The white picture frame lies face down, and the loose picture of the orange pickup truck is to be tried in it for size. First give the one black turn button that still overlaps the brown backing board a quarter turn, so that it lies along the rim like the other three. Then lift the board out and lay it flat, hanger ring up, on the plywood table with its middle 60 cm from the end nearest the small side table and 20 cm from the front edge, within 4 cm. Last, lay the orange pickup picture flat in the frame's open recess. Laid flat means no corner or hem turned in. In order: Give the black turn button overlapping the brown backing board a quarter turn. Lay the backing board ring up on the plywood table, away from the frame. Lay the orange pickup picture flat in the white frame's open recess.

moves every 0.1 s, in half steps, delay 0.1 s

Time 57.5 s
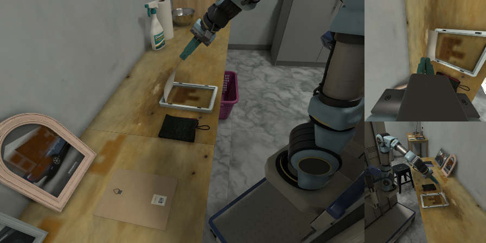C545 R495591430438576518573564478001e576514343

R545530487
R546536488
R546542488
R541546488
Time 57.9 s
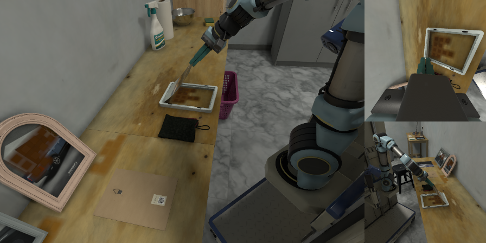C545 R504597427438576519573565478001e581514341

R534550490
R529554492
R528556493
R524556495
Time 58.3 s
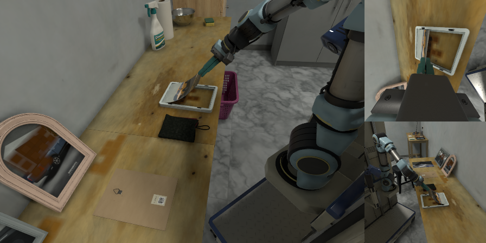C545 R512608425438576518573565478001e582514342

R521552495
R517542496
R510524498
hold
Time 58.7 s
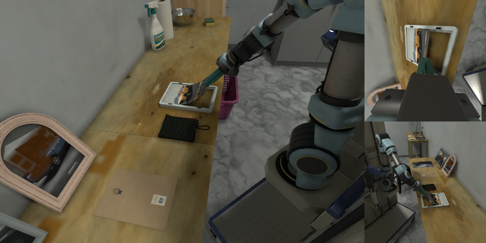C545 R517620424438576519573565478001e577514345

R500500500
hold
R500502500
R501510499
R501518499
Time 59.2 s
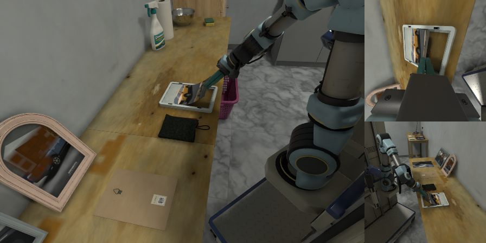C545 R517621424438576518573564478001e576514345

R503522500
R503522500
R503522500
R503520500
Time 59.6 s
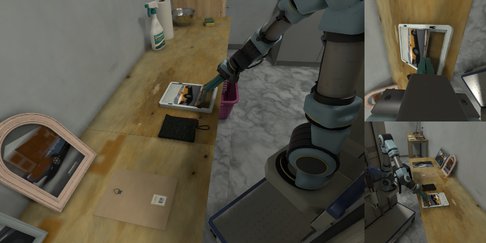C545 R518627424438576518573564478001e571515349

R501512499
hold
hold
hold
R504502498495500485518
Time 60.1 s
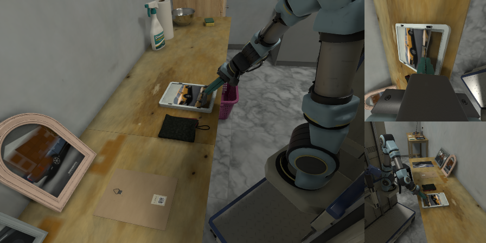C545 R518628423438577519573564478001e570516349

R508504497491500468526
R511504497490500464500
R513506498490502464519
R513508498490502464500
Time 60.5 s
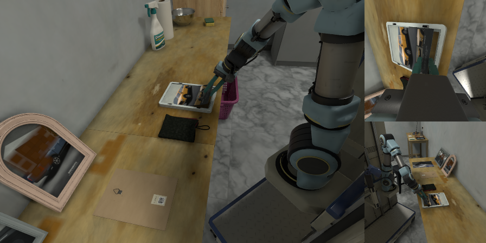C545 R519629423453587514584549476022e569515348

R513504498491500465500e456508498
R511496499493500478500
R504486498497500492515
R504468498
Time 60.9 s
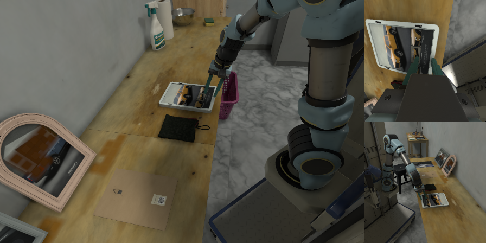C545 R522630423475596508592526473032e562517347

R504448498500500500529
R504428501
R506418500500500500524
R504430498
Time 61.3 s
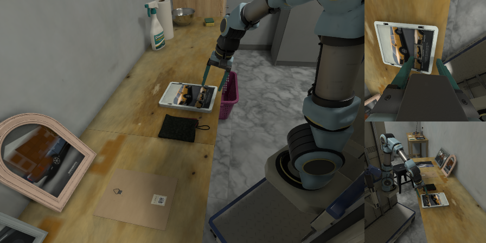C545 R523619422476597508593526472065e570515344

R503452500
R500476500
R500492500
hold
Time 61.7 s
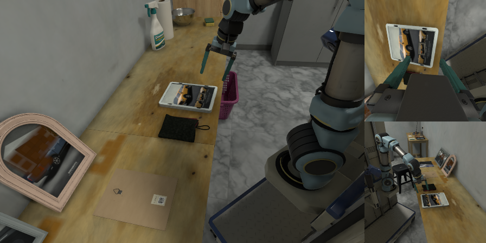C545 R523608422476597508593526472080e577514343

hold
hold
hold
hold
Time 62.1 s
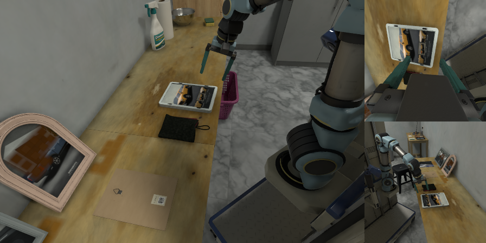C545 R523608422476597508593526472080e577514343

hold
hold
hold
hold
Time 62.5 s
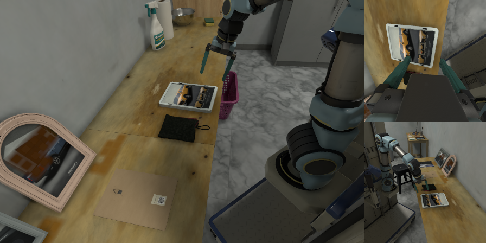C545 R523608422476597508593526472080e577514343

done
